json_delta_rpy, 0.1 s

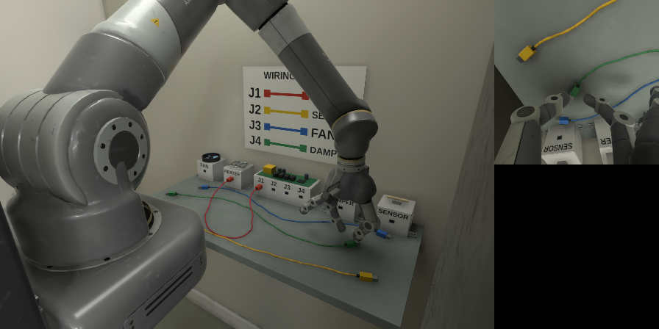R 557 -213 55, 12 -5 -99, 39 92 0, 24, tips 0 -24 176, 30 125 157, 0 22 178, -30 125 157. Base. Camera -107 -310 467, 81 48 -35, 50 -87 -2

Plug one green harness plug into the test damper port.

{"arm": {"position": {"x": 0.1, "y": 0.2, "z": -6.5}, "grip": 0.16}}
